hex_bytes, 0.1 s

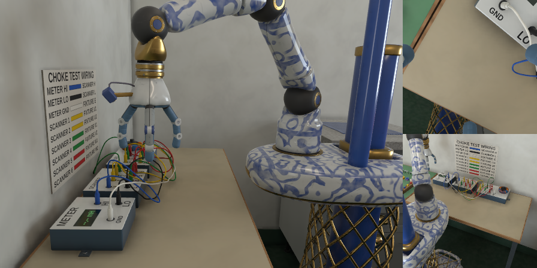R -108 171 649, -1 100 1, -15 -1 99, 119, tips 0 -68 146, 59 34 147, -58 34 147. Base. Camera 1210, 1 21 98, 100 -3 0

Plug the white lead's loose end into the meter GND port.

7818A280B802800687278800800800800800800800800800800800800
